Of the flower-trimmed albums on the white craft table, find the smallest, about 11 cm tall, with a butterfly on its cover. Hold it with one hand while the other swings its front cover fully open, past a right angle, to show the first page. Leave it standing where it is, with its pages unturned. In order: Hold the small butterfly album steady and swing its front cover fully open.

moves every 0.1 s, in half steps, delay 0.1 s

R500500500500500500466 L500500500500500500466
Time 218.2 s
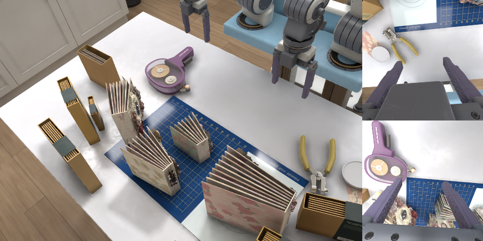C551 R490679483500600500572500430080e546586521 L551670404500600500428500569080e605586450

R497502493500504498500 L493502503500498500500
R491504483499512496500 L481504508500492500500
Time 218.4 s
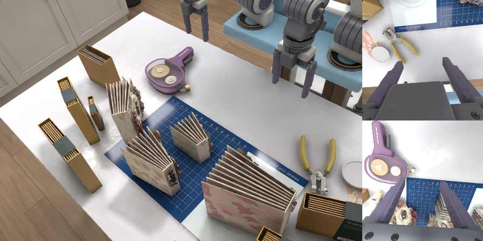C551 R490679483500600500572500430053e546586521 L551670404500600500428500569062e605586450

R476510462500526492500 L457510518500482500500
R464516438501542485500 L430516530500472500500
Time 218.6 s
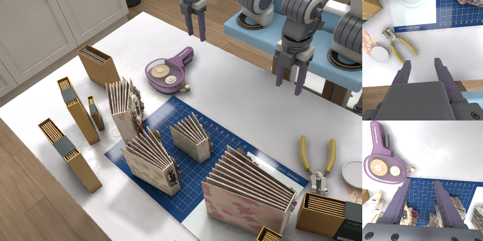C551 R490679482501600500570499428046e545586520 L549671405500600500427500568046e604586450

R449522416501556482500 L406524540500464500500
R443526403500564480500 L391528547500458500500
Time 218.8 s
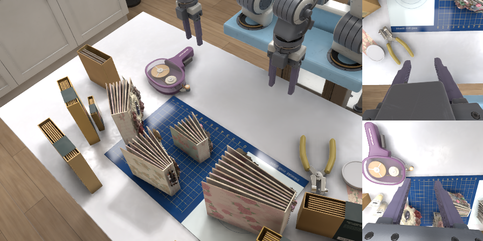C551 R487680477505600500561497421046e540586517 L544672407500600500422500562046e602587448

R439530395500568478500 L385532550500454500500
R439532393500570478500 L384534553500452502500
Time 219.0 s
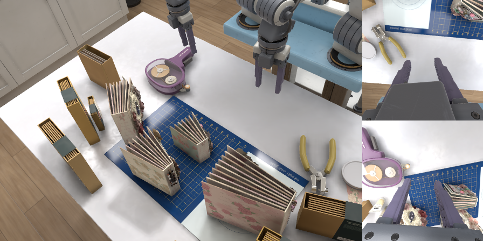C551 R482682470510599499546494411046e532587511 L536674411501600500415501553046e597587447

R439536392500570478500 L383536551500452502500
R439538393500572478500 L384538553500452502500
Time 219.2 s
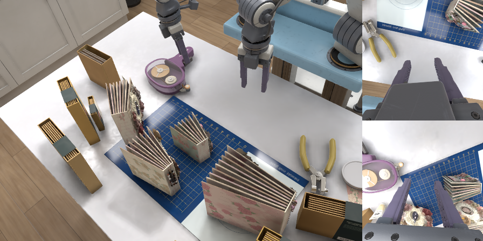C551 R477685461516599497528492404046e523590504 L527677415501600500409501542046e591589445

R439542393500572478500 L383542551500452502500
R437544394500572478500 L385546550500452502500
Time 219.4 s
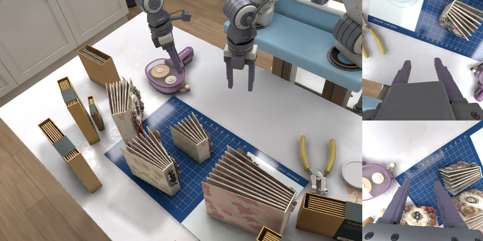C551 R473688453521597493509491401046e515594498 L518680418500600500404501530046e584591444

R437550396500572478500 L387550550500452502500
R440556397500572478500 L389554550500452502500
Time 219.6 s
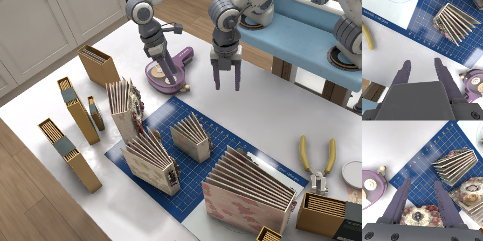C551 R468691445525596489489492401046e508599493 L509683422500600500401500517046e576594443

R443564405498570478500 L391558549500452500500
R448572410498570478500 L395566546500452500500
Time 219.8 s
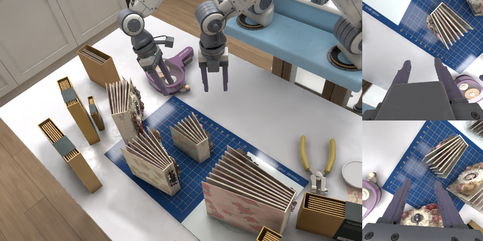C551 R463696437529594484470493405046e501605488 L500688426500600500400500504046e569598443

R458576427498564480500 L402574543500452502500
R467576443499556482500 L412584539500454502500
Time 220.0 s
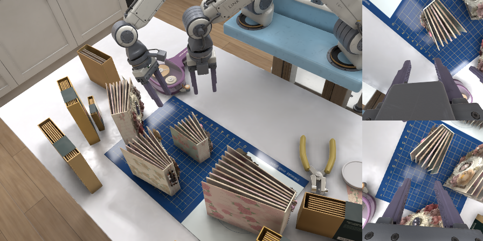C551 R459701430531593478452495412046e495611484 L492693430501600500400501491046e561603444

R479564463499544486500 L429586532500458502500
R488548480500532490500 L448584524500462502500
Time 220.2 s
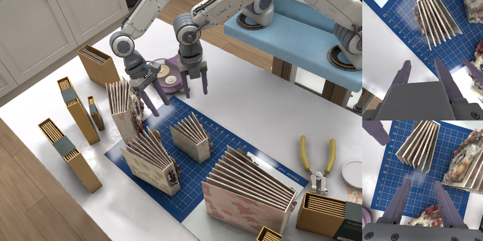C551 R457707426532591474440498420046e491617481 L485699433500600500402500479046e554609445

R494530491499520494500 L468570514500470502500
R499516496500510498500 L483552507500478502500
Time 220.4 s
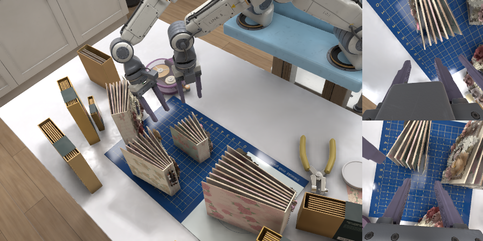C551 R456711424532590471433500426046e489620480 L481706434500600500405500469046e549614445

L493532503
L496518501
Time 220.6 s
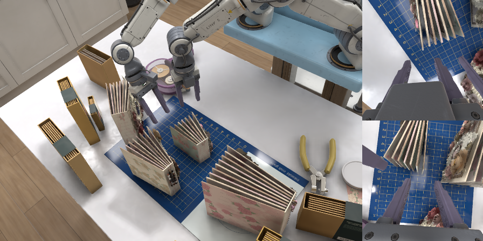C551 R456712424532590470431500428046e489621480 L479710435500600500407500464046e547617445

R500500500 L500508500500498500500
L500502500
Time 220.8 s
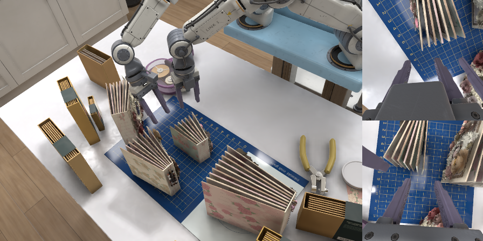C551 R456712424532590470431500428046e489621480 L479711435500600500407500462046e546618445

hold
hold
R504508497500500500495 L500508500500500500495
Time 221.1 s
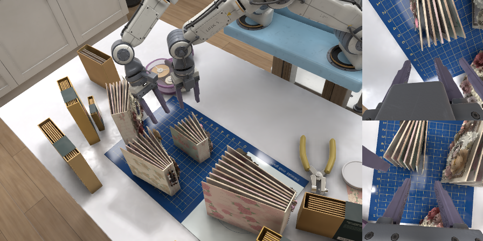C551 R456712424532590470431500428046e489621480 L479711435500600500407500462046e546618445

R507518495 L500518498
R512534490 L501532496500500500495
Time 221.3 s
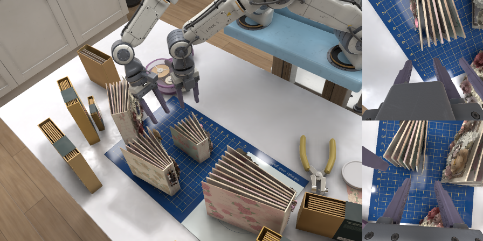C551 R456713424532590470431500428046e489621480 L479712435500600500407500462041e546618445

R515546485 L501542494
R517554483 L503546493500500500495
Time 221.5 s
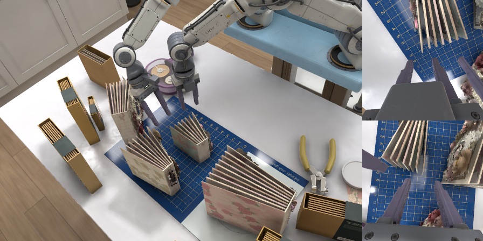C551 R457715423532590470431500428046e488622480 L479714435500600500407500462036e545619445

R517554483 L502546491
R517548484500500500495 L504542489500500500495
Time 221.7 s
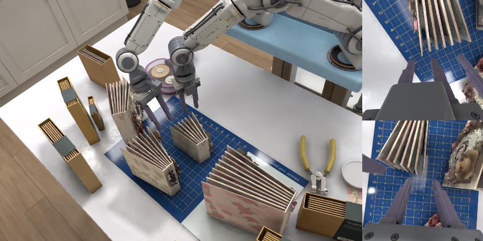C551 R458720421532590470431500428041e488623478 L479718434500600500407500462031e544620445

R517538484 L506534487
R514526487500500500495 L506524487500500500495
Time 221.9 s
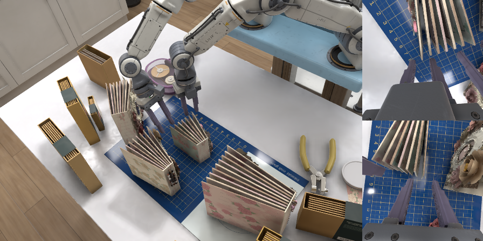C551 R459724420532590470431500428036e488625477 L480721433500600500407500462026e543622444

R510516490 L504514489
R507508495500500500495 L503506493500500500495
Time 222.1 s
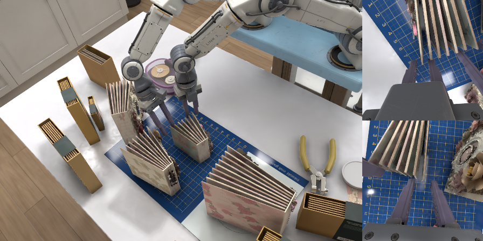C551 R460726419532590470431500428031e488626476 L480723432500600500407500462021e543622443

hold
R502500500500500500495
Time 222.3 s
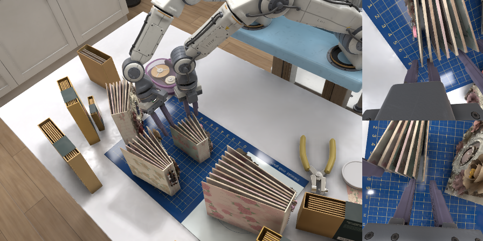C551 R461726419532590470431500428026e488627475 L480724432500600500407500462016e543623443

hold
R500500500500500500495 L500500500500500500495
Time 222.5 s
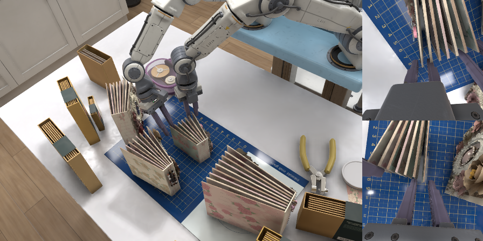C551 R461726419532590470431500428021e488627475 L480724432500600500407500462016e543623443

hold
R500500500500500500495 L500500500500500500497
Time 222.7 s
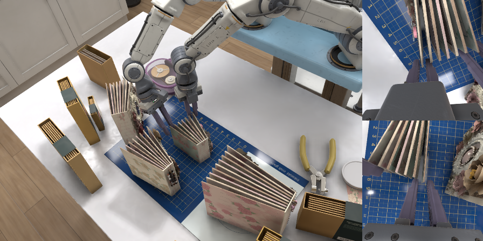C551 R461726419532590470431500428016e488627475 L480724432500600500407500462011e543623443

hold
R500500500500500500497 L500500500500500500497
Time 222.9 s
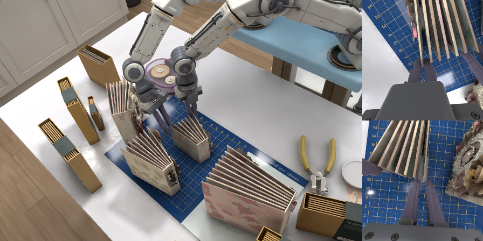C551 R461726419532590470431500428011e488627475 L480724432500600500407500462007e543623443

hold
R500500500500500500497
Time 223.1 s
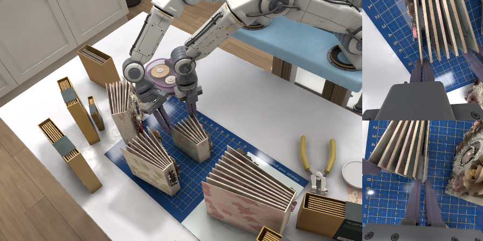C551 R461726419532590470431500428007e488627475 L480724432500600500407500462002e543623443

hold
L500500500500500500497
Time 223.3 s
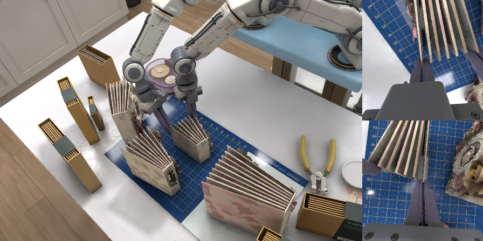C551 R461726419532590470431500428002e488627475 L480724432500600500407500462002e543623443

hold
R500500500500500500497
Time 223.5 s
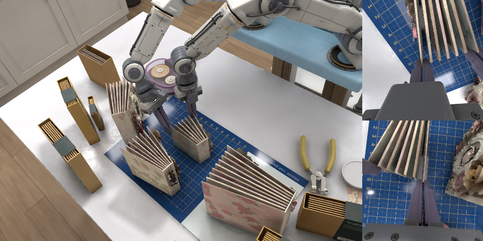C551 R461726419532590470431500428002e488627475 L480724432500600500407500462002e543623443

L500500500500500500505
hold
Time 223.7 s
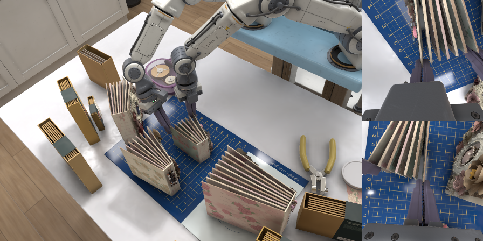C551 R461726419532590470431500428001e488627475 L480724432500600500407500462002e543623443

R500500500500500500505
hold
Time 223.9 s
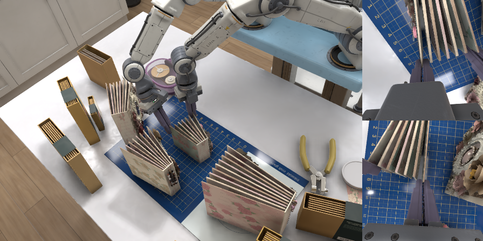C551 R461726419532590470431500428001e488627475 L480724432500600500407500462002e543623443

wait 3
L507500503500506500500
L515500505500514500500
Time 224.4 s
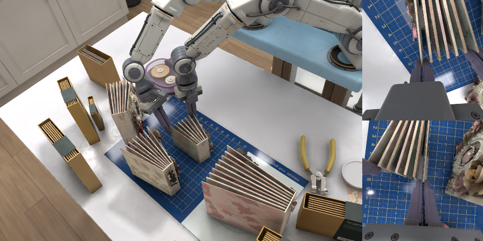C551 R461726419532590470431500428002e488627475 L480724432500600500407500462002e543623443

L532500510500530500500
L549500511500544500500
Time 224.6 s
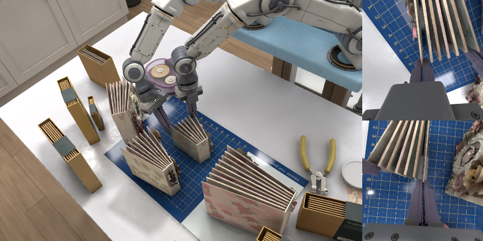C551 R461726419532590470431500428002e488627475 L481724432500600500407500464002e543622443

L565500510500560500500
L577500508500570500500
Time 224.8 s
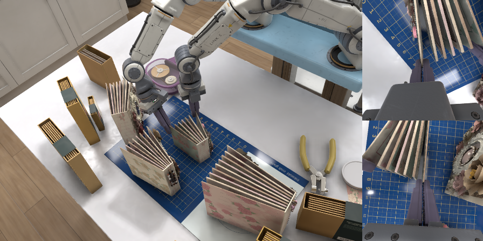C551 R461726419532590470431500428002e488627475 L484724433500600500403500474002e545620443

L586500500500578500500
L588500491500580498500
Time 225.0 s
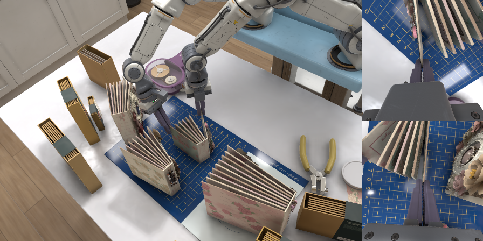C551 R461726419532590470431500428002e488627475 L489724434500600500400500491002e548616444

L586500482500582498500
L585500474500582498500
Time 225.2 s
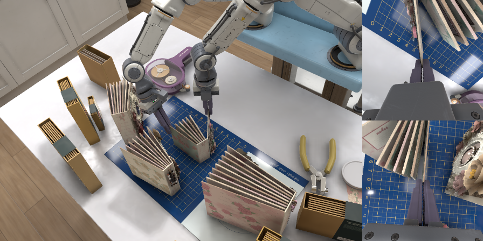C551 R461726419532590470431500428002e488627475 L496724433499600500401499513002e551612444

L581500464500582500500
L577500457500582500500
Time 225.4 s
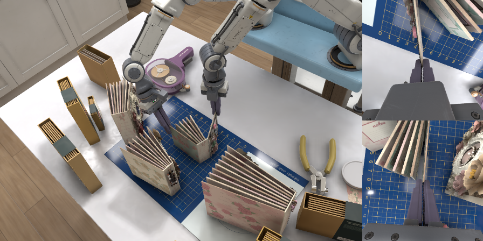C551 R461726419532590470431500428002e488627475 L503724432500600500406500534002e554609443

L572500448500582500500
L566500441500582498500
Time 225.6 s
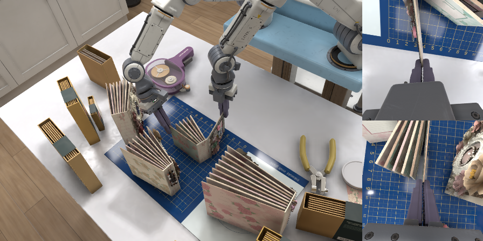C551 R461726419532590470431500428002e488627475 L509724429500600500416500554002e558606441

L559500434500582498500
L550500429500582500500
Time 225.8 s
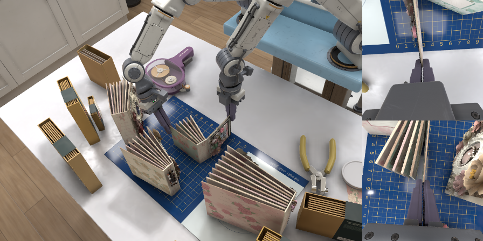C551 R461726419532590470431500428002e488627475 L514724424500600500429500571002e560605439

L541500427500578500500
L531500429500572500500
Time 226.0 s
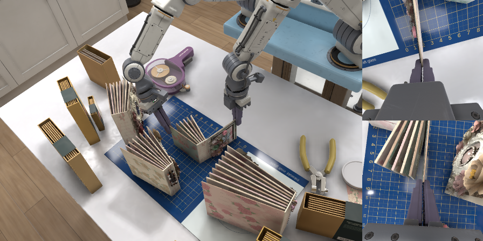C551 R461726419532590470431500428002e488627475 L519724419500600500446500584002e563604436

L523500437500562500500
L514500446500552500500
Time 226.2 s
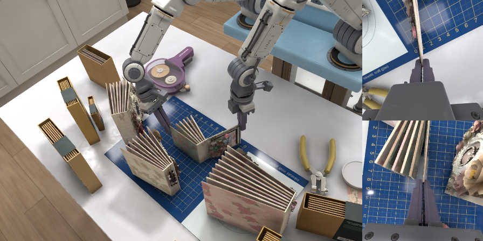C551 R461726419532590470431500428002e488627475 L521724413500600500464500593002e564603433

L509500460500538500500
L505500473500526500500
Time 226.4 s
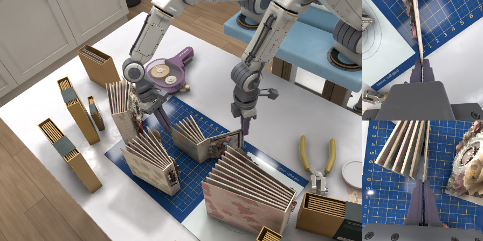C551 R461726419532590470431500428002e488627475 L523724409500600500479500598002e565604431

L501500485500516500500
hold
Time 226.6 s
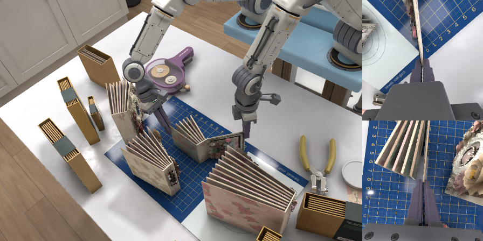C551 R461726419532590470431500428002e488627475 L523724406500600500488500599002e565604429

hold
hold
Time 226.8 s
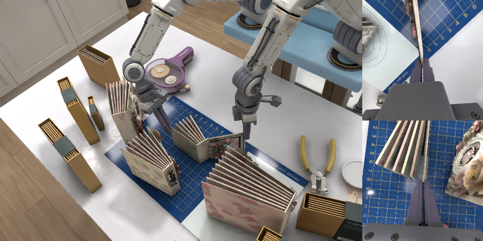C551 R461726419532590470431500428002e488627475 L523724405500600500491500600002e565604429

L500500500500500500500
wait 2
R500500500500500500514 L500500500500500500514
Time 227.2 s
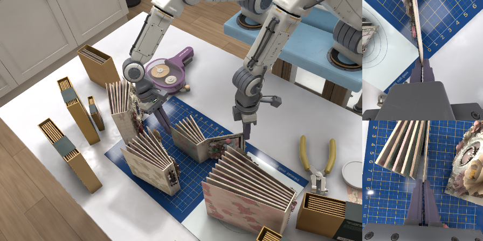C551 R461726419532590470431500428002e488627475 L523724405500600500491500600002e565604429

hold
hold
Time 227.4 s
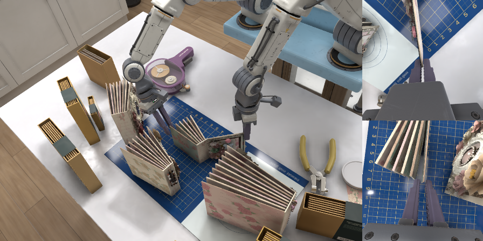C551 R461726419532590470431500428016e488627475 L523724405500600500491500600015e565604429

hold
R500498500 L500498500
R495488505 L502488500
R490474512 L506472501
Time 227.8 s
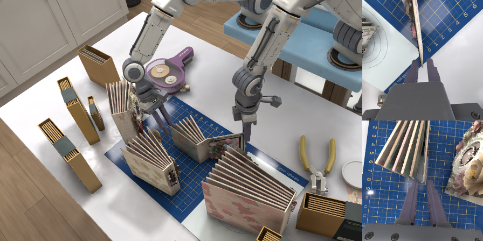C551 R461726419532590470431500428016e488627475 L523724405500600500491500600016e565604429

R485448527 L514446508
R482424544 L521422514
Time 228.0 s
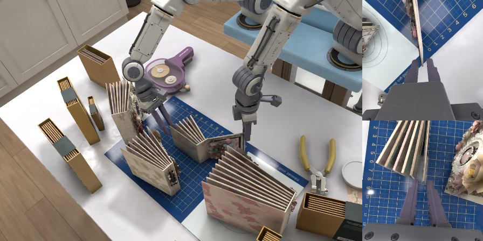C551 R460725419532590470431500428016e488626475 L523722405500600500491500600016e566604429

R489406559 L529406525
R499398567500500500529 L535398534500500500529
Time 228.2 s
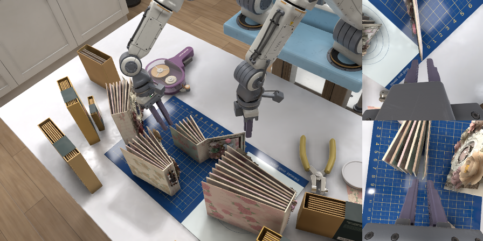C551 R459720422532590470431500428016e488623478 L525717406500600500491500600016e569601431

R511398571 L538400542
R521404569500500500540 L541408545500500500540
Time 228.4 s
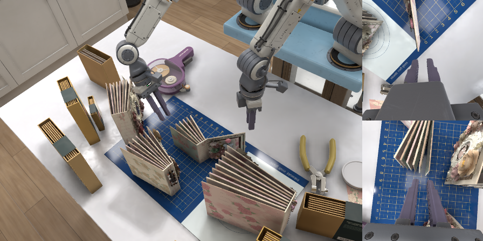C551 R458712427532590469431500428021e490618482 L527709408500600500491500600021e575596435

R523424559500500500535 L534426542500500498535
R523446545 L527448534
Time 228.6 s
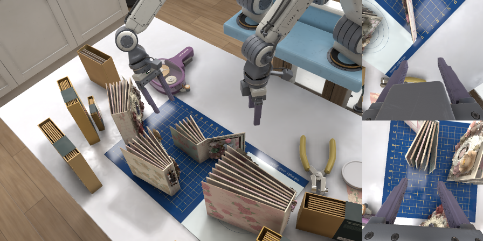C551 R460705432531590469431500428061e493612487 L530702411499600500491500600061e582593439

R515468526 L516470521
hold
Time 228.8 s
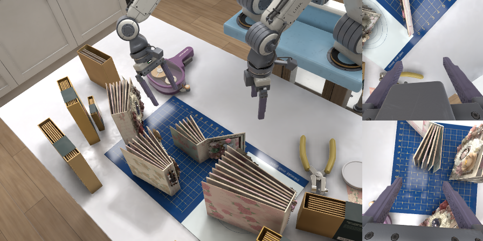C551 R461699436531590469431499428080e497607490 L533697415500600500491500600080e586591442

hold
hold
